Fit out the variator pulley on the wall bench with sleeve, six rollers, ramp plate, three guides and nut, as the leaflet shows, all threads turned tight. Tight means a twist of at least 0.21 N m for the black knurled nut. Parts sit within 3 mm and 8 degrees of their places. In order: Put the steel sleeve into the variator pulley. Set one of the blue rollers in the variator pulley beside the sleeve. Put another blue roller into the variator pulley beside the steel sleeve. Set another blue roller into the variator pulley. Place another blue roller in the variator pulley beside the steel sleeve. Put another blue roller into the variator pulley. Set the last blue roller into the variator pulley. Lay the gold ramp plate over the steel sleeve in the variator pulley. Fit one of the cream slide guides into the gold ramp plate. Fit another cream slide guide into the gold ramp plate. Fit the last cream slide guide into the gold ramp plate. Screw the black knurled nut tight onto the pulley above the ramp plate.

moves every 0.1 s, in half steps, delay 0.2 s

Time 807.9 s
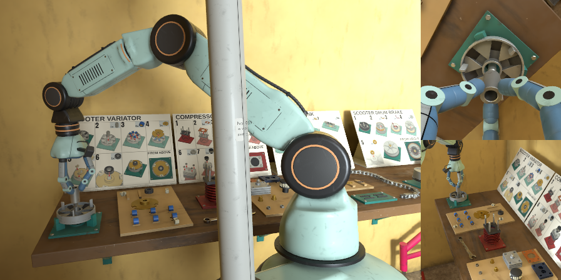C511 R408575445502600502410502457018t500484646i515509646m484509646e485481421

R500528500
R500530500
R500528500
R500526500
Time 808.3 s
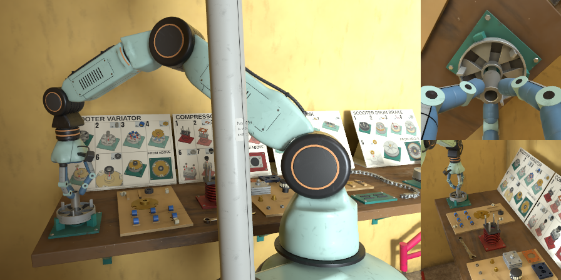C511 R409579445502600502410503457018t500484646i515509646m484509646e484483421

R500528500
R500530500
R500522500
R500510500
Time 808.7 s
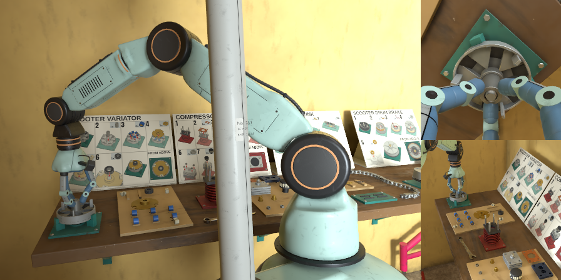C511 R409586445502600502410503457018t500484646i515509646m484509646e482485422

R500504500
hold
hold
Rt500505498i494497498m506496497
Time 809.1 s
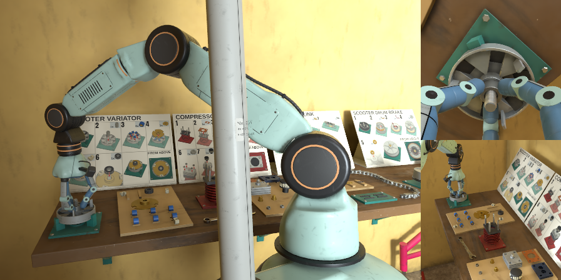C511 R409588445502600502410502457018t500483646i515509646m484509646e482486422

Rt500501500i500500501m501500500
Rt500498500i502501500m498501500
Rt500496500i504502500m497502500
Rt500494499i505503499m495502499
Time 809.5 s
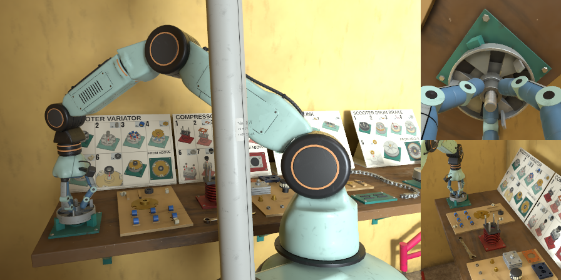C511 R409588445502600502410502457020t500482647i516509647m483510647e482486422

Rt500494500m496502500
Rt500497500
Ri501501501
hold
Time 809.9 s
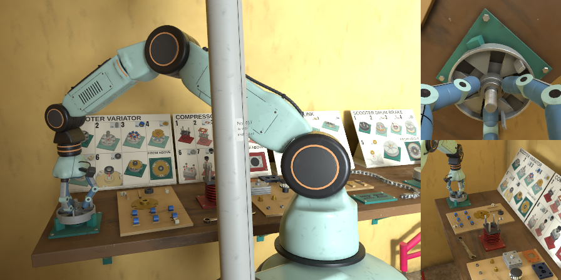C511 R409588445502600502410502457031t500476646i520512646m479512646e482486422

hold
R500486500
R502466501
R504440500500502500500
R513424498502506501500t500503500i497498500m503499500
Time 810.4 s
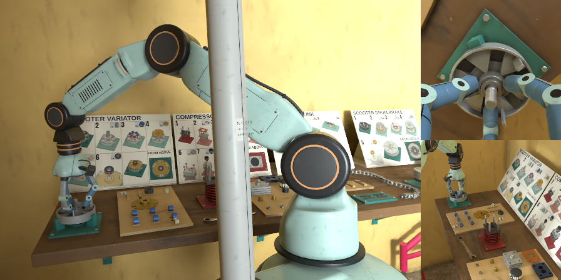C511 R409585445502600502410502457033t500476646i521513647m479512646e483484422

R538430499505514503500t500503499i496497498m504498499
R564448500509526505500t500502500i498498500m503499500
R590474501512536507500t500503499i496497498m504498498
R604496500515540511500t500499501i501501501m499500501
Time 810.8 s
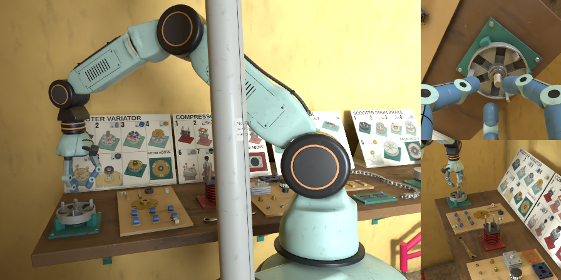C511 R416571445500600505406501467026t500479646i518510646m482511646e493472419

R607514499514542512500t500503499i496498498m504497498
R602526499513542514500t500499501i502501501m498501501
R590544501512536511500i501501501m499501501
R575558502508530509500t500499501
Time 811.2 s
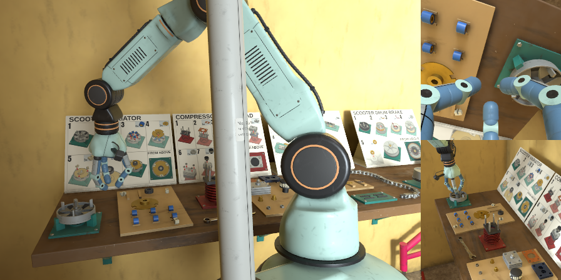C511 R439573445493598517400493498022t500480646i516509645m484509645e510459416

R548560500505520507500
R522552499
R505534499500504500500
R502516501
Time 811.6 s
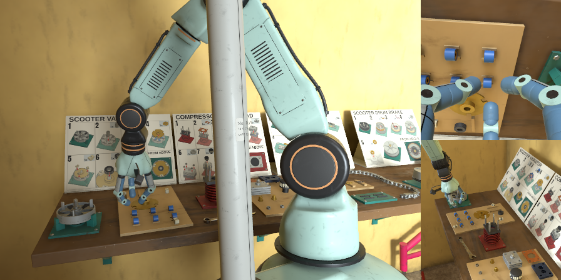C511 R450585446490597522402488512026t500479647i518511647m482511647e512458416

hold
R500500500
hold
hold
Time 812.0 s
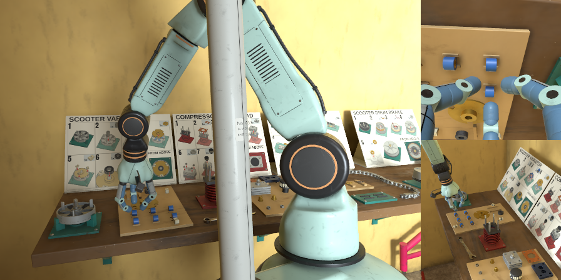C511 R450587446491597522402488513026t500479647i518511647m482511647e510459417

R500510500500502500500
R499520502500504500500
R499526502500506500500
R499530502500506500500
R500528500
